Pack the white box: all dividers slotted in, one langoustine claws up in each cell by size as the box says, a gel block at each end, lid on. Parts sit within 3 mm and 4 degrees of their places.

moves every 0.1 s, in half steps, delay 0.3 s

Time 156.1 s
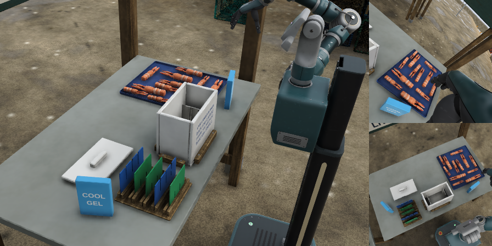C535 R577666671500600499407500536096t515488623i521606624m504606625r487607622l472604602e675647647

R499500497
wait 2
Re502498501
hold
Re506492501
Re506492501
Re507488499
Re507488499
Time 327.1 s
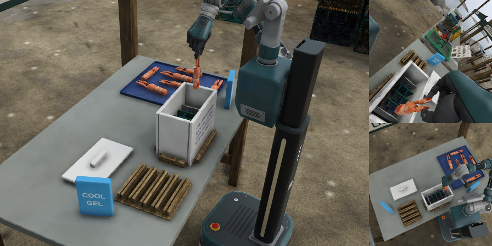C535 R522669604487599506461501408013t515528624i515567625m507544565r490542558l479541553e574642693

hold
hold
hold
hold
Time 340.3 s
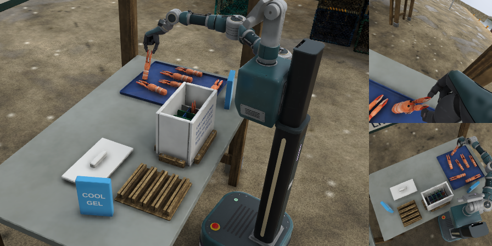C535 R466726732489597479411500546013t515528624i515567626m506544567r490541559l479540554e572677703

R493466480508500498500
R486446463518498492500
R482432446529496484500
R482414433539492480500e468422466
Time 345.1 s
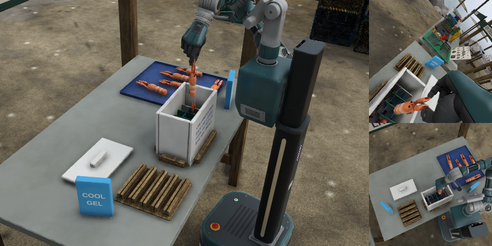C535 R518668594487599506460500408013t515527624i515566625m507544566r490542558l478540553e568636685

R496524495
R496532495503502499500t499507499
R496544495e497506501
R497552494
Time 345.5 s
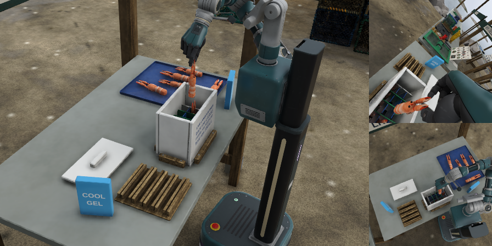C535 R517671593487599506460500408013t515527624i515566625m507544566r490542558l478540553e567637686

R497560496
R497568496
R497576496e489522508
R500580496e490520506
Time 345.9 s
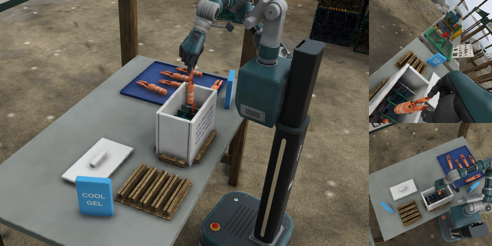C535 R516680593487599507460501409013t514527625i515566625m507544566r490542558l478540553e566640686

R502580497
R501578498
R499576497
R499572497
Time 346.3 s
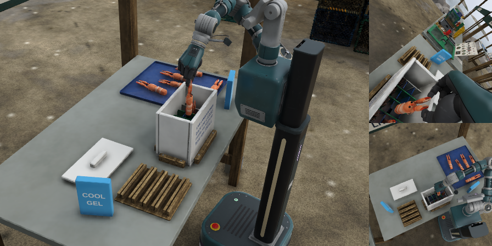C535 R516695593488599507460501409013t514527625i515566625m507544566r490542558l478540553e563644687

R500566496e485518498
R502558497
R499548497
R499538497
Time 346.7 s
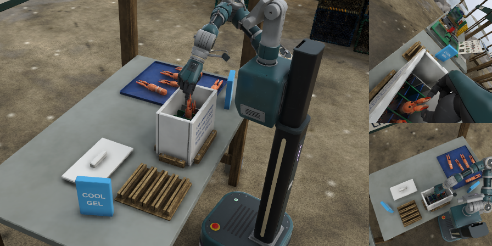C535 R516710593488599507460501408013t514527625i515566625m507544566r490542558l478540553e560649688

R499528497t501508498
R501520498
R501510498
R501504498
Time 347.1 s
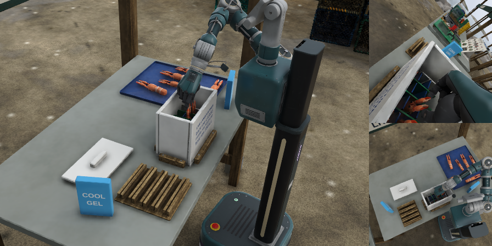C535 R516720593488599507460501408013t514527625i515566625m507544566r490542558l478540553e558652687

hold
hold
hold
Rt501504499i501496499
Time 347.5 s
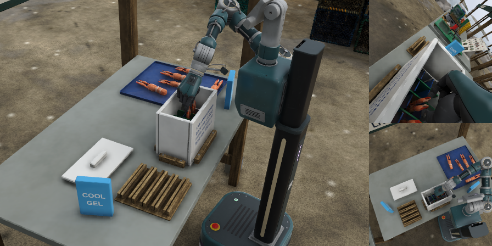C535 R516722593487599507460501408013t514527624i515566625m507544566r490542558l478540553e557653688

Rt499500500i500499500
Rt500499500i500501500
Rt500499500i500502500
Rt500498500i500502500
Rt500498500i500502500
hold
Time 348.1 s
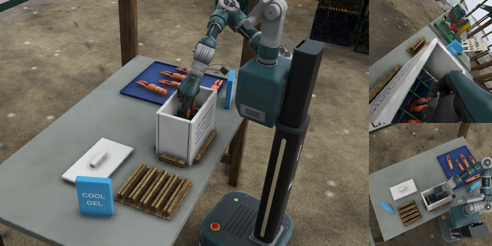C535 R516722593487599507460501408016t514525625i515568626m507544566r490542558l478540553e557653688

Rt501499500m500499504r500500502l500500502
Rm500500506r500500504l500500503
R500498496t501500500m500500503l500500503
R500494496m500500502r500500503
R502488497m500500502l500500502
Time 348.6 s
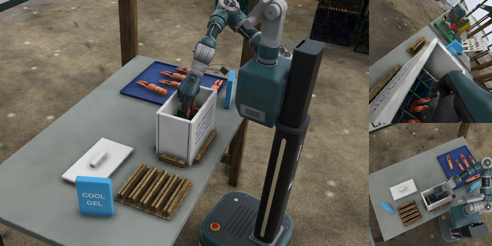C535 R516722593487599507460501408018t514524625i515570626m507544568r490542559l478540554e557653688

R501484498r500500502
R501480498m500500502r500500502
R499480497m500500502
R502486497r500499501l501499501
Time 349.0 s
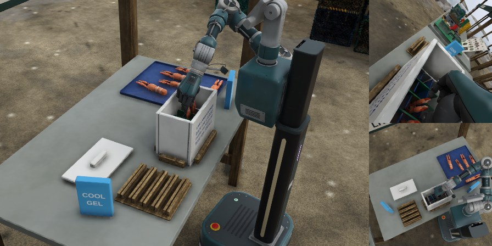C535 R516720593487599507460501408018t515524625i515570626m507544571r490542563l478540558e558652688

R501492498r500499501
hold
hold
hold
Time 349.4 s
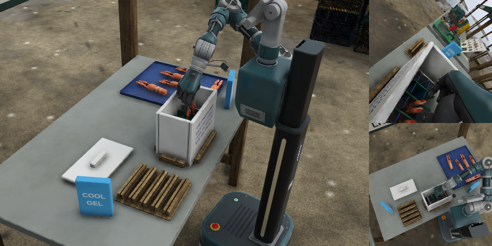C535 R516717593487599507460501408018t515524625i515570626m507544573r490541565l478540559e559651688

R502504497
R503508495
R502512497
R500514496e497498498
R501514498e498500499
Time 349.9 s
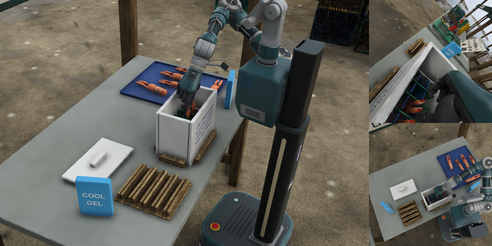C535 R516717593487599507460501408018t515524625i515570626m507544574r490541566l479539559e558651688

R502512497
R501512498500502500500
R499510497
R499508497
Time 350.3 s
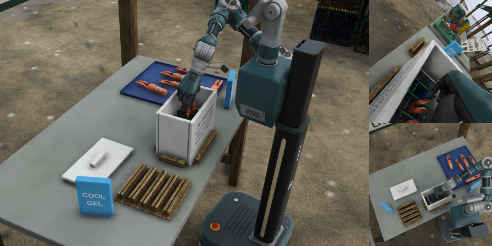C535 R516720593487599507460501408018t515524625i515570626m507544574r490541566l479539559e558652687

R499506497
hold
hold
R502500497
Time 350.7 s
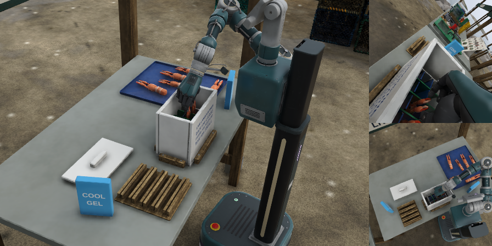C535 R516722593487599507459501409018t515524625i515570626m507544574r490541566l479539559e557652687

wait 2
Rt500506500i500494500
hold
Rt500502499i500497499
Rt501506498i501494498m500500499r500500499l500500499
Rt501507498i501493498m500500497r500500497l501500497
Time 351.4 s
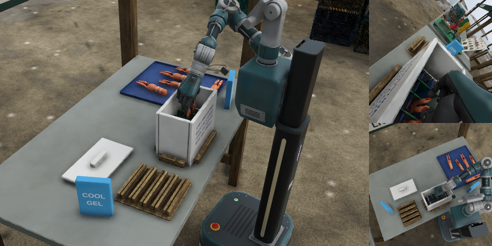C535 R516722593488599507459501409014t515526625i515568626m507544574r490541566l479539559e557653687

hold
Rm500500497r500500497l501501497
Rm500500497r500500497
Rm500500497l500500498
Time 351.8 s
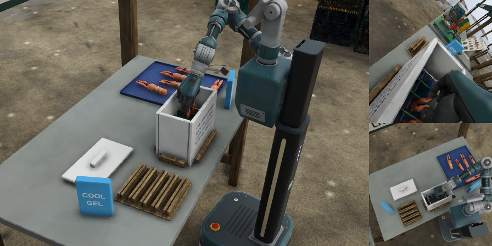C535 R516722593488599507459501409013t515527624i515566625m507544571r490541563l479539557e557653687

Rm500500497r500500497l500500498
hold
Rm500500497r500501498l500501498
R501498498
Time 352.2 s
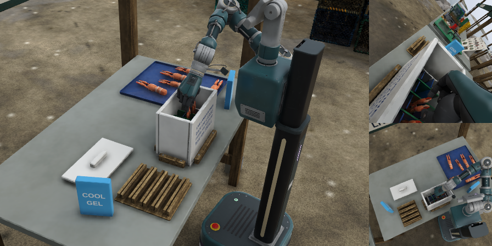C535 R516722593488599507459501409013t515527624i515566625m507544567r490540559l479540554e557653687

R501496498
R502494497503502499500m500501499r500501499
R503496495503506499500
R504500493
R505504496500504500500
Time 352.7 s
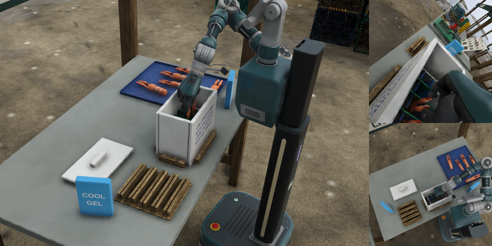C535 R516721593488599507459501409013t515527624i515566625m507544565r490541558l478541552e557652687

hold
R501504498
hold
hold
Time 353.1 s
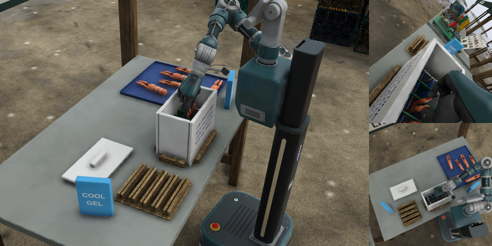C535 R517722592488599508456502410014t515527624i515566625m507545564r490542557l478541552e557651686

hold
Rt500503499i500497499
Rt499500500i500499500
Rt500499500i500501500
Rt500498500i500502500
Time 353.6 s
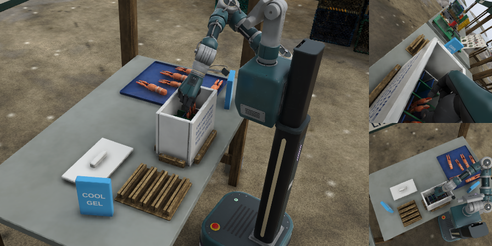C535 R517722592488599508456502410014t515527624i515566625m507545564r490542557l478541552e557651686

R501498498
R501496498
R501492498m500499502r500499502l500500501
R500488496i500501500m500499505r500499504l500499504
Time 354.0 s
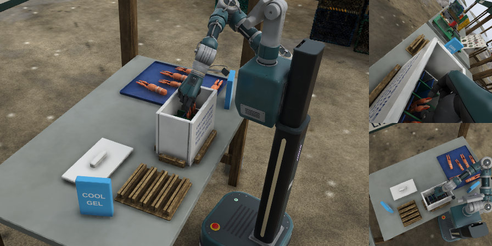C535 R517722592488599508456502410017t515525624i515568625m507545564r490542557l478541552e557651686

R500484496m500499507l500499503
R500482496m499500506
R501482498m499500502r500500502l500500502
R501486498m500500502
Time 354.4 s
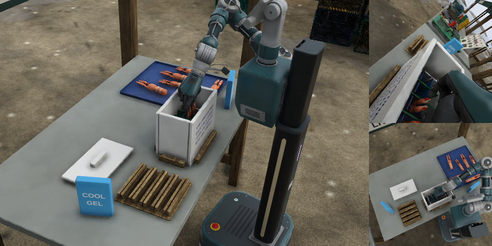C535 R517720592488599508456502410017t515524624i515569625m507544568r490541560l478540555e557650686

R501492498m500500502r500500502
Rr500500502l501500502
Rm500500502r500500502
Rr500500502
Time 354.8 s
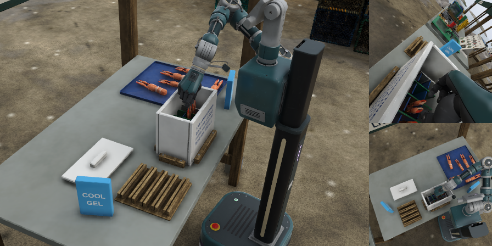C535 R517717592488599508456502410017t515524624i515570625m506543572r490541563l478540557e558649687

Rl500499501
R499498497r500499501
R501486498
R501468498
R500442500501502498500e521472500
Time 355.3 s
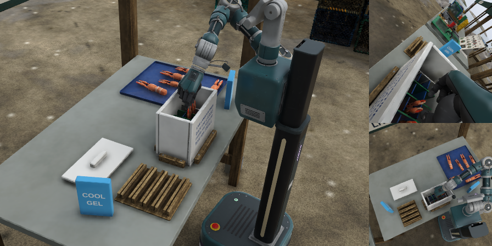C535 R517716592488599508456502410017t515524624i515570625m506543574r490540566l478539559e558649687

R498424512501508498500
R487438548500526500500
R477466586498544499500
R471490610499554497500
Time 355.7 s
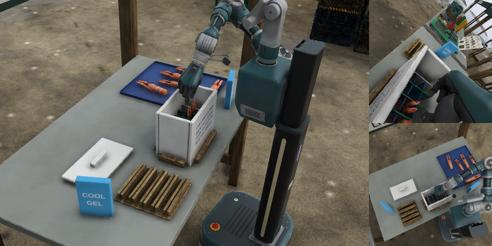C535 R517706594489599509454503411017t515524624i515570625m506543574r490540566l478539559e562645687

R469498613499556497500e571498537
R467500612498556499500e566498530
R468500610498558499500
R470500611498558499500
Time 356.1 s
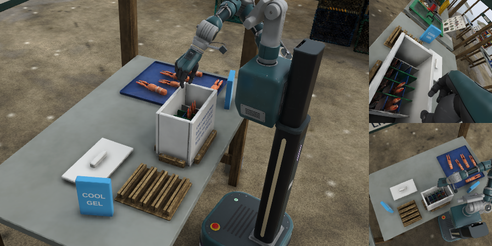C535 R512702614493599510427502431017t515524624i515570625m506543574r490540566l478539559e576644695

R469500613500558500500
R467498612500556500500
R467498612500556500500e531504510
R470500611497556501500e526504507
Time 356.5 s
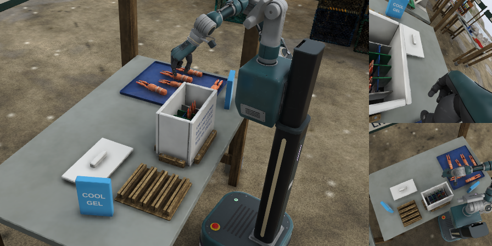C535 R505702637498599510406502465017t515524624i515570625m506543574r490540566l478539559e587645700

R473502611499558502500e519502506
R478506609499558502500e513506505
R482512607500556500500e509506505
R490516604500556500500e506510506
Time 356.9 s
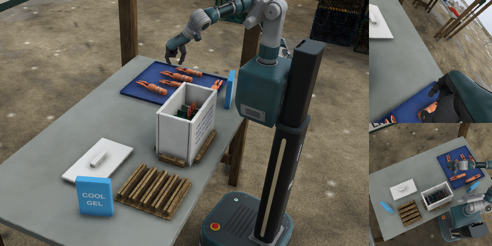C535 R499703660502600508400502504017t515524624i515570625m506543574r490540566l478539559e592646702

R494520602499558502500e503510506
R499524600499558502500e502512505
R502528599499556502500e497512505
R508532596499556502500e496516507
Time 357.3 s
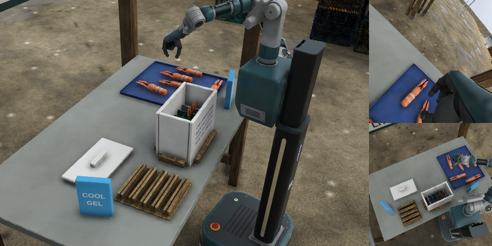C535 R497706682504600506410501543017t515524624i515570625m506543574r490540566l478539559e594647703

R512536594499556502500e494516506
R517542592499558502500
R521544590501558503500
R524546589501558503500
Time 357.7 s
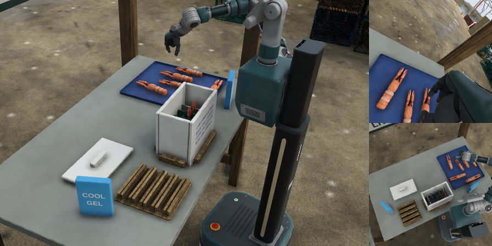C535 R498712702505600502433501574017t515524624i515570625m506543574r490540566l478539559e593650704

R526548588501556503500e487524507
R526548588499556502500e482522504
R527548586502556501500e479528504
R526548588502556501500e476548510
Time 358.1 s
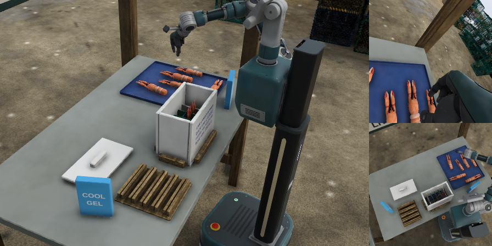C535 R503722721503600500468501595017t515524624i515570625m506543574r490540566l478539559e592655705

R528550589502558501500
R528550589501558503500
R526548585501556503500
R523552577502550501500
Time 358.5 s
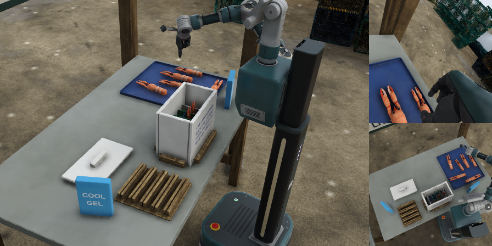C535 R508732739502600499507501600017t515524624i515570625m506543574r490540566l478539559e587662707

R521558565502542501500
R514552540502526501500
R507538516502512501500
R500518500
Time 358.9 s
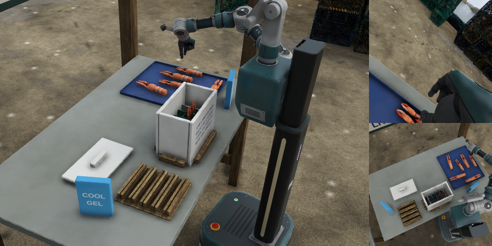C535 R514744757500600499543501590017t515524624i515570625m506543574r490540566l478539559e580671706

R500506496
hold
hold
hold
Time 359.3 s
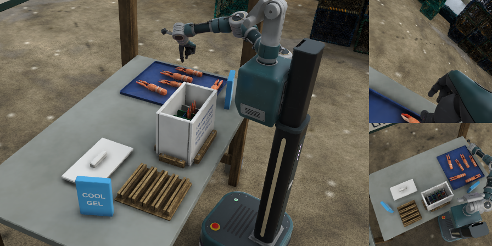C535 R514748758500600500546500589017t515524624i515570625m506543574r490540566l478539559e578675706

hold
hold
R501496498
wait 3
R506498490495500504500t500499500
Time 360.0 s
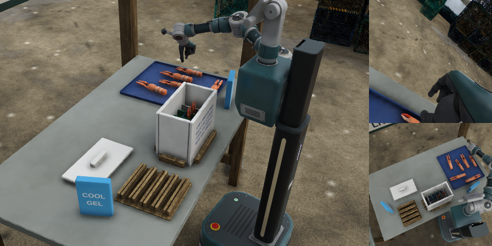C535 R514748758500600500546500589017t515524624i515570625m506543574r490540566l478539559e578675706

R513500480487500507500
R528500463477500512500e549492516
R535502449467500518500e564492520
R537510445463500521500
R534518451465500517500
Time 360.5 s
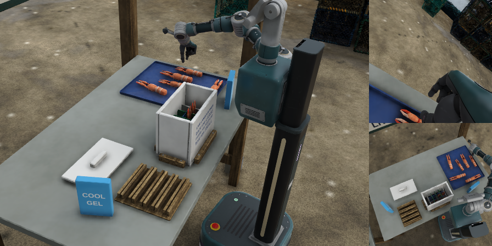C535 R516748754496600492545509589018t515524624i515570625m506543574r490540566l478539559e583674708

R520526468478500511500
R507526483
R498518492
R496508491
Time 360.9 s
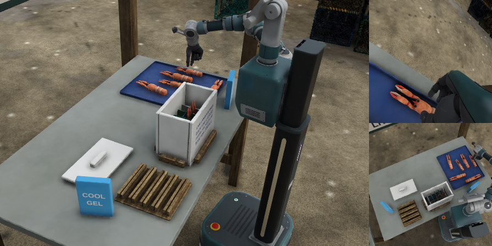C535 R522752745484594470543533584018t515524624i515570625m506543574r490540566l478539559e596675711

R494500485
R495498481
R494498483
R494496485
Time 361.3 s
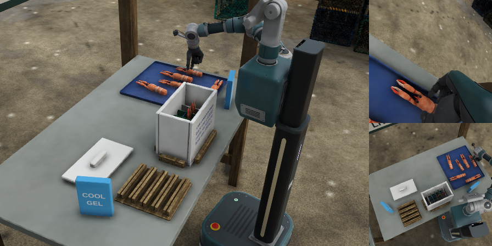C535 R521755743484594470543534584018t515524624i515570625m506543574r490540566l478539559e595676711

R496488491
R497476501504498497500
R486470517514494492500
R469472531528490486500
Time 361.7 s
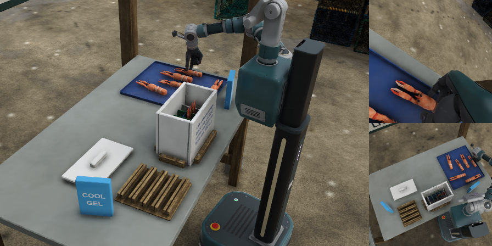C535 R520754740484594470543534584018t515524624i515570625m506543574r490540566l478539559e595676711

R456480537537488484500e428484481
R456486537539488483500
R467490530530492487500
R481494517520494493500
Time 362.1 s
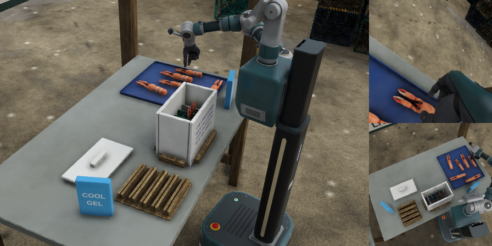C535 R515749747493599484540517590018t515524624i515570625m506543574r490540566l478539559e586673709

R493496508511498497500
hold
hold
hold
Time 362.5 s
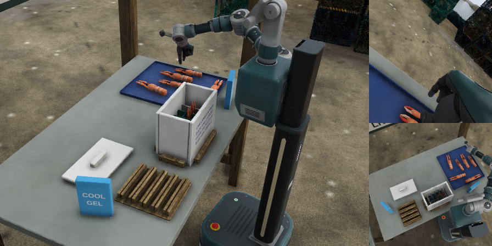C535 R511748752500600500536500593018t515524624i515570625m506543574r490540566l478539559e579673706

hold
R499500497
R502502497
hold
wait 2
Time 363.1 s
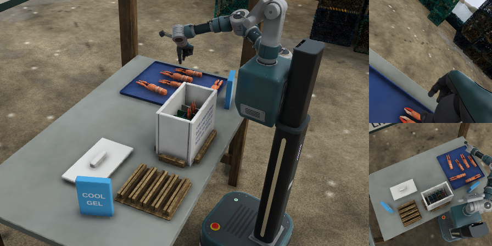C535 R510748752500600500536500593018t515524624i515570625m506543574r490540566l478539559e578673706

R489506491
R478516483
R462534474
R460544473
R472546480
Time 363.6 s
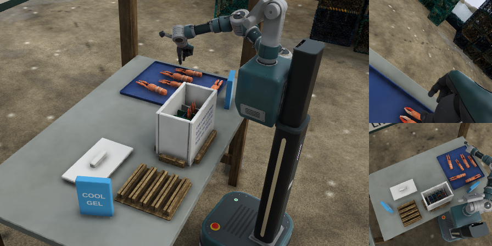C535 R509749751500600500536500593018t515524624i515570625m506543574r490540566l478539559e576674705

R490536490
R499518497
R501504498
hold
